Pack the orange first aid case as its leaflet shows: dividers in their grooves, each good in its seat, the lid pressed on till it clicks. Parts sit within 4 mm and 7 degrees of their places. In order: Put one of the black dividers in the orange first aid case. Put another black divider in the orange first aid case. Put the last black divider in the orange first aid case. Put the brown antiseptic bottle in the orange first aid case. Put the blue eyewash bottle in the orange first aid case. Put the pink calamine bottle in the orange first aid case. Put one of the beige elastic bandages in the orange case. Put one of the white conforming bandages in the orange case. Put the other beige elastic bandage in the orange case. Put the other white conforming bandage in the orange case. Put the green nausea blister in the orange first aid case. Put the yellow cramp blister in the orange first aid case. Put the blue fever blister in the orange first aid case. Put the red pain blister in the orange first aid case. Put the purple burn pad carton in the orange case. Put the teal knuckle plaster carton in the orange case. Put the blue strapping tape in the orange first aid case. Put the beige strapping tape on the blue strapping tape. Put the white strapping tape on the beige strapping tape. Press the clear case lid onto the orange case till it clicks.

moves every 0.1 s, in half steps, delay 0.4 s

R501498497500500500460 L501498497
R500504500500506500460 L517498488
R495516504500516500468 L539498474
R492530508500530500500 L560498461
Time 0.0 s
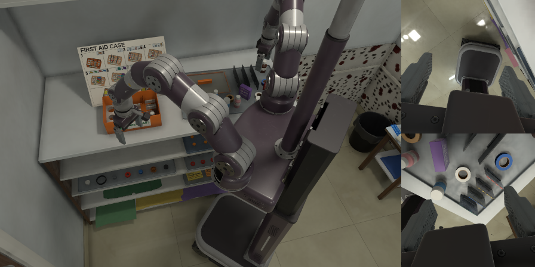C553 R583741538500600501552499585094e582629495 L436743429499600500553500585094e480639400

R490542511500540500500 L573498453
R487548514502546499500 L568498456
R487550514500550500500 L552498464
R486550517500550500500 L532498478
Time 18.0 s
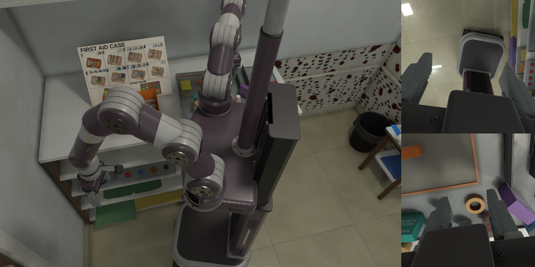C553 R544767543499600499599501517050e537652507 L420743364499600500512500599094e460629358

hold
hold
hold
hold
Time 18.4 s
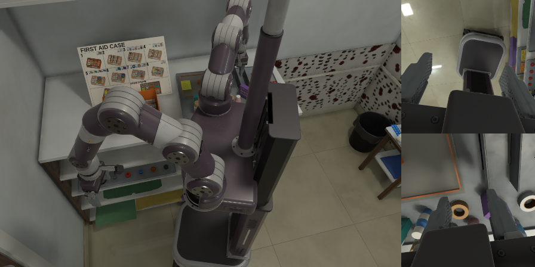C553 R553767546500600500599501516050e541654508 L420743364499600500512500599094e460629358

R499498498
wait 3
R507502517500500500480
R516506537
R524512551
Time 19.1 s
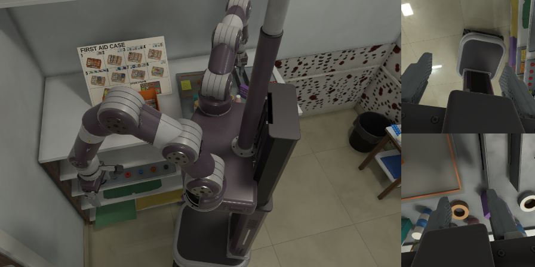C553 R553767546500600500599500517050e540654508 L420743364499600500512500599094e460629358

R526514556
R521520548
R515526535
R510532518
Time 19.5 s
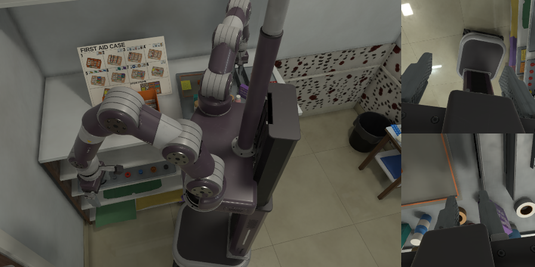C553 R555768552500600499599500517030e541657510 L420743364499600500512500599094e460629358

R504536505
R501540497
R499538498
R498534496
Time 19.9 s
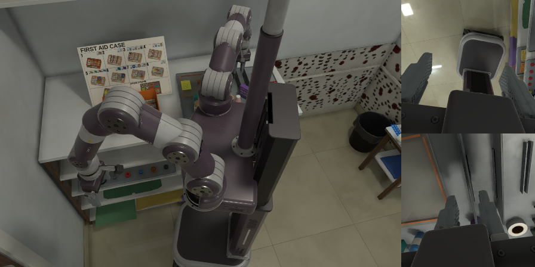C553 R559774562500600499599500517030e543667515 L420743364499600500512500599094e460629358

R500524496
R501512497
hold
hold
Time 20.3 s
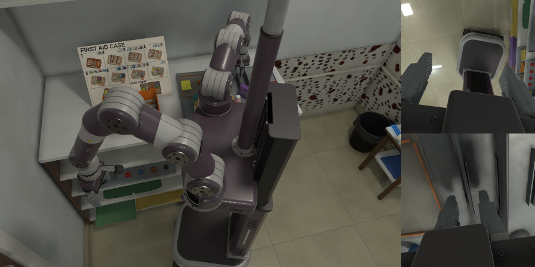C553 R559782562500600499599500516030e544674516 L420743364499600500512500599094e460629358

R499498498500500500470
hold
hold
hold
hold
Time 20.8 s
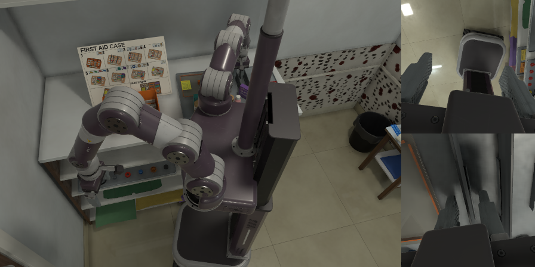C553 R559785562500600499599500516030e544677517 L420743364499600500512500599094e460629358

hold
R501474497
R502450499
R501432497
R499422498
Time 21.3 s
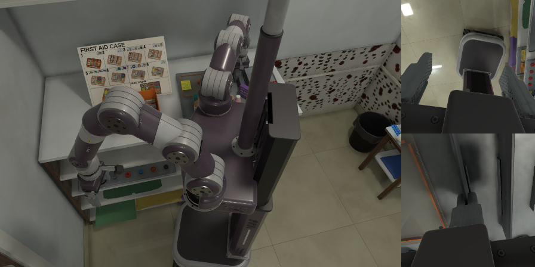C553 R559785562500600499599500517002e544677517 L420743364499600500512500599094e460629358

R499416498
R497422497
R473434483500502500500
R443448468500504500500
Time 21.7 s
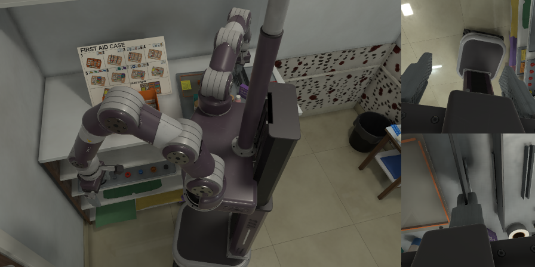C553 R559774562500600500599500516002e544670515 L420743364499600500512500599094e460629358

R411470451498504501500
R391488440499506503500
R381496436499506503500
R381498436498506501500
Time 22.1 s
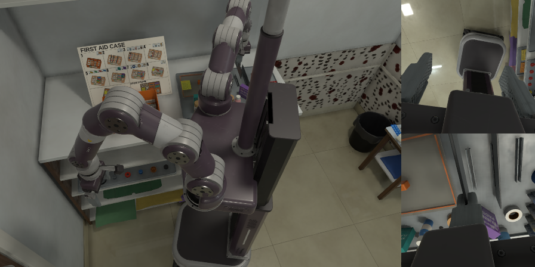C553 R557760560500600500599500516002e541657511 L420743364499600500512500599094e460629358

R383500435498506501500
R385500436499506503500
R385500434499506503500
R383500435499506503500
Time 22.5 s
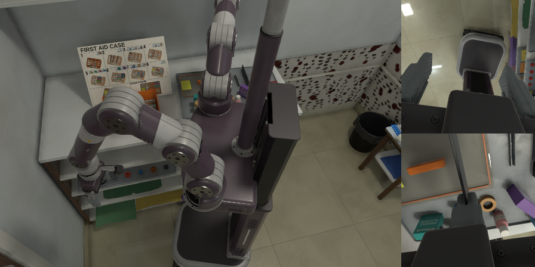C553 R532757548500600501599500511002e529646506 L420743364499600500512500599094e460629358

R384500437499504503500
R384500437499504503500
R385500436499506503500
R383502435499506503500
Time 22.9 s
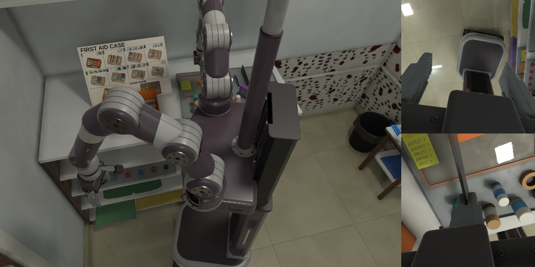C553 R510757536500600501600500507002e514640500 L420743364499600500512500599094e460629358

R384504437499506503500
R385504436499506503500
R384506437499506503500
R386508438499506503500
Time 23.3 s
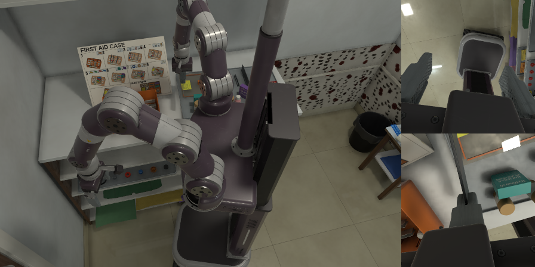C553 R482758521500600501600500502002e498638493 L420743364499600500512500599094e460629358

R390508441
R400506445499504503500
R425504458
R451502471499502503500
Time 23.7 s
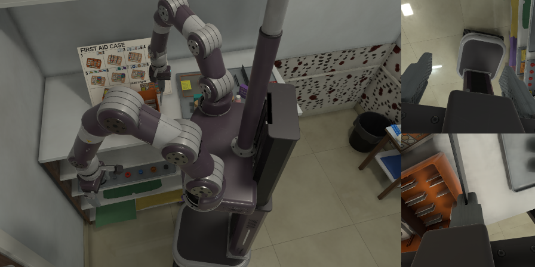C553 R457759508500600501600500498002e482640485 L420743364499600500512500599094e460629358

R474500485
R493500494501502502500
hold
R502498499
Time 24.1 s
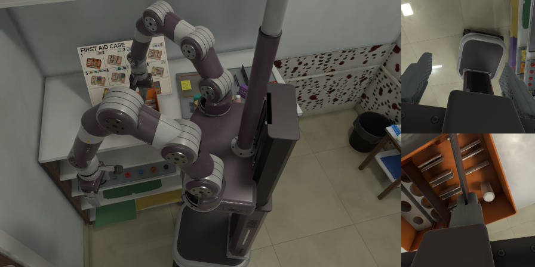C553 R438761497500600500600500495002e470644478 L419743364499600500512500599094e460629358

hold
R502504499
R503512501500498500500
R503518501
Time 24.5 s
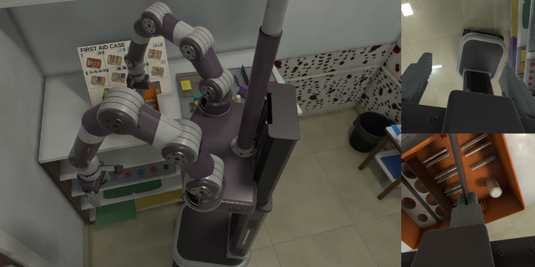C553 R436761496499600501600501494002e469645476 L420743364499600500512500599094e460629358

R502520499
R501514497500494500500
R501508497500488500500
R502504499500486500500
R504504498501484502500
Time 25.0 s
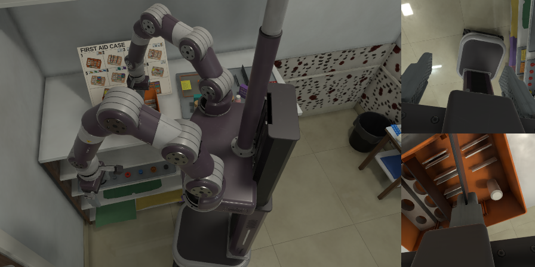C553 R436763497499600500600501495002e468647477 L420743364500600500512500599094e460629358

R504506498501484502500
R502506499500484500500
R502506499500486500500
R501504497500486500500
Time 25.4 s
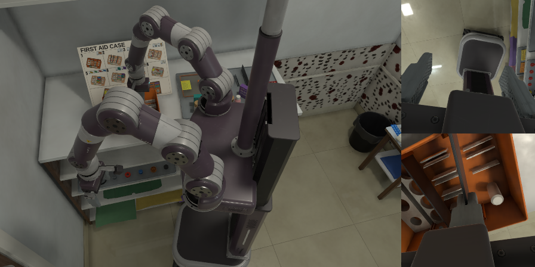C553 R436766497499600500600501502002e466649478 L420743364499600500512500599094e460629358

R501504497500486500500
R502504499500488500500
R502504499
R502504499500498500500
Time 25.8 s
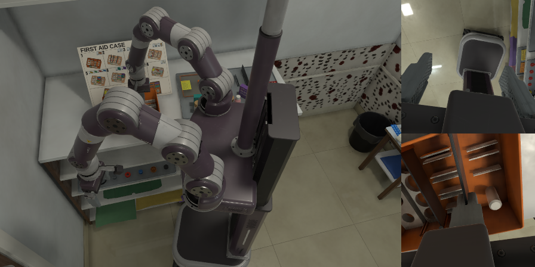C553 R436768497499600500599501514002e466650478 L420743364499600500512500599094e460629358

hold
hold
hold
hold
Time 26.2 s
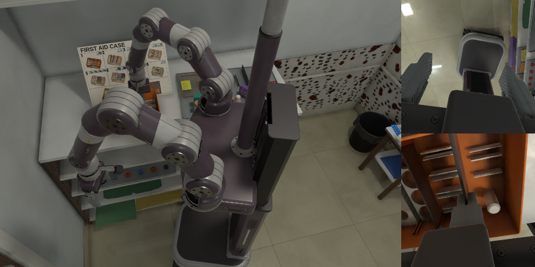C553 R436769497499600500598501522002e465652478 L420743364499600500512500599094e460629358

hold
R504498498
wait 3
R502500499
R502504499
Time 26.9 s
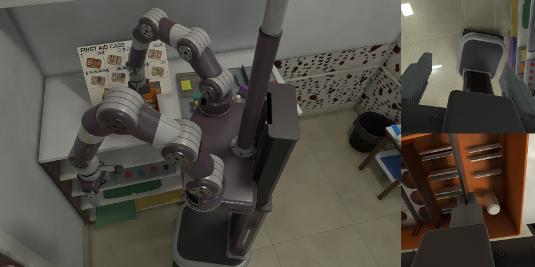C553 R436770497499600500598501522002e465652479 L420743364500600500512500599094e460629358

R502508499
R501508497
R501508497
R502508499
R502510499
R502510499
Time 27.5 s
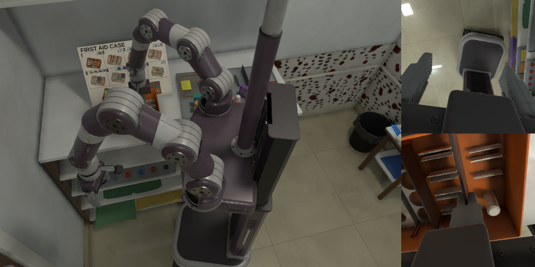C553 R436771497499600500598501522002e465653479 L420743364499600500512500599094e460629358

R502508499
R502508499
R503510497
R503510497
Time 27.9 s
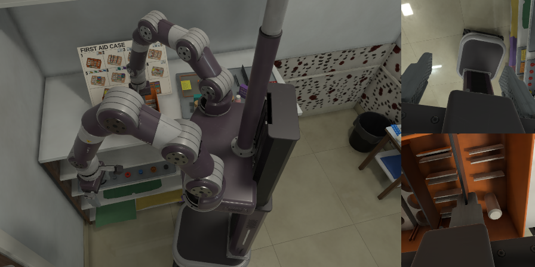C553 R436773497499600500598501522002e464655479 L420743364499600500512500599094e460629358

R501510497
R501510497
R504508498
R504508498
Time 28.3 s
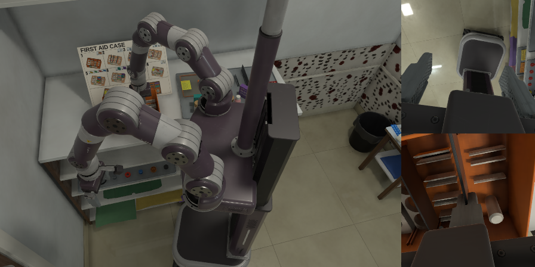C553 R436776497499600500598501522002e463657480 L420743364499600500512500599094e460629358

R501510497
R501510497
R504508498501498502500
R504508498
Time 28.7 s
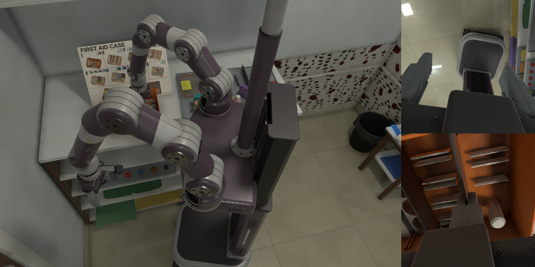C553 R436778497499600500598501522002e463659480 L420743364499600500512500599094e460629358

R503508497
R503510497
R503510497
R503510497
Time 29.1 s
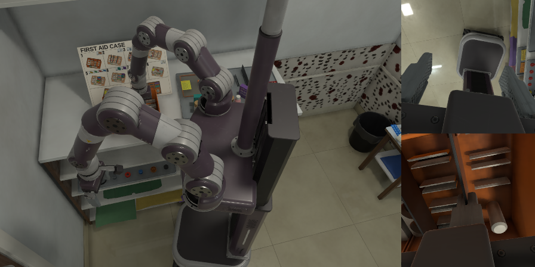C553 R436781497499600500597501523002e462661481 L420743364500600500512500599094e460629358

R503510497502500499500
R503506497
R503502497
R501498497
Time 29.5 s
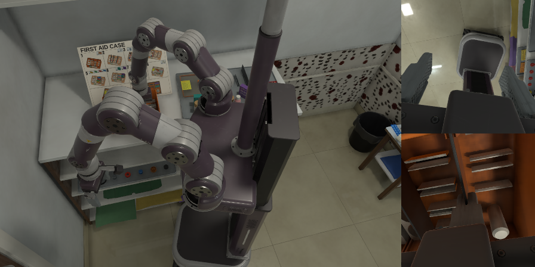C553 R436783497498600500597502523002e462663481 L420743364499600500512500599094e460629358

hold
hold
hold
hold
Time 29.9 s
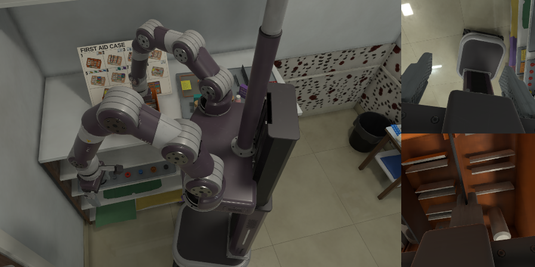C553 R436785497499600501597501523002e461664481 L420743364499600500512500599094e460629358

hold
R503498497500500500512
hold
hold
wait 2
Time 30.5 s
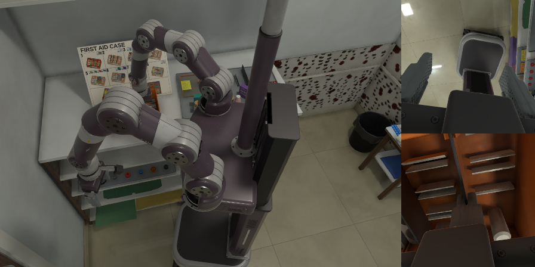C553 R436785497499600501597501523002e461664481 L420743364500600500512500599094e460629358

hold
R500470500
R500442500
R502422499
R507416501500500500536
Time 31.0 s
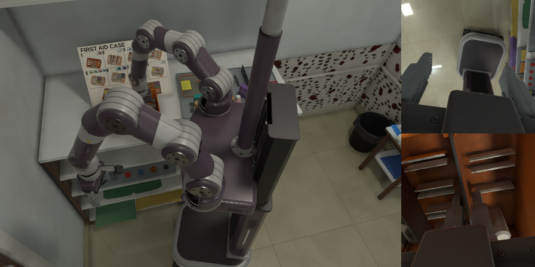C553 R436785496499600501597501523014e461664481 L420743364499600500512500599094e460629358

R531426511
R561446521
R593472534499502498500
R615490544
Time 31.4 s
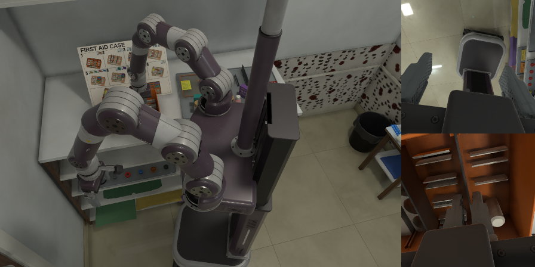C553 R436775496499600501597501523014e464656479 L420743364500600500512500599094e460629358

R626498546499502498500
R628500545499502498500
R628500545
R626500546499502498500
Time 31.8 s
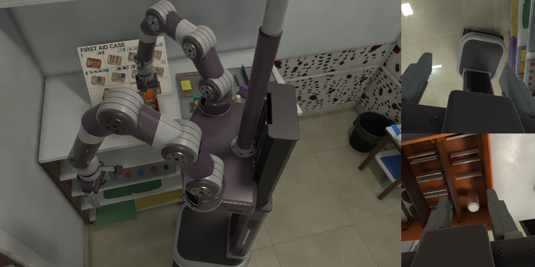C553 R448763501498600501597501522050e474645481 L420743364500600500512500599094e460629358

R625498547
R626500546501502497500
R626500544
R628500545501502497500
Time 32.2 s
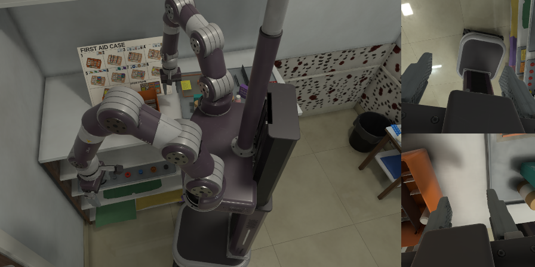C553 R474764512498600500598502521050e490642490 L420743364500600500512500599094e460629358

R627502548
R627504548501502497500
R626504546
R626506544501502497500
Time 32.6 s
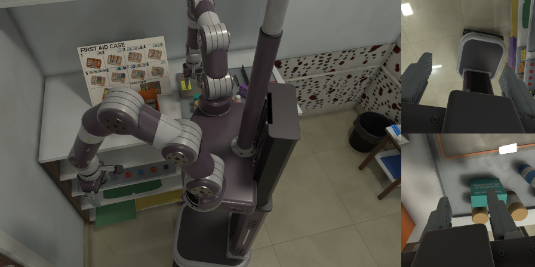C553 R497764521498600500598502520050e508642498 L420743364500600500512500599094e460629358

R627506548
R625508547500502496500
R618508543
R609508540501502497500
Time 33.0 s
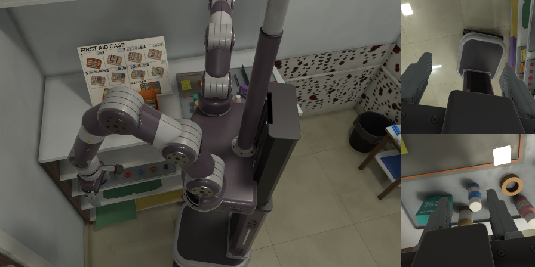C553 R527765533498600500598502519050e526645503 L420743364500600500512500599094e460629358

R583504530
R554502518
R527500508
R509500501
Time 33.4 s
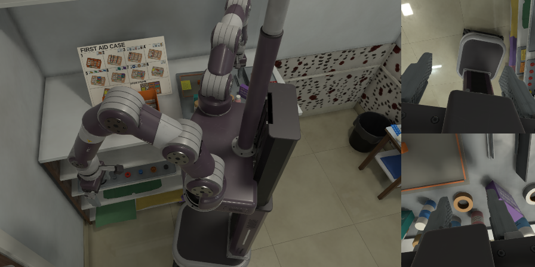C553 R553766543499600499598501518050e541652506 L420743364499600500512500599094e460629358

R502498499
hold
hold
hold
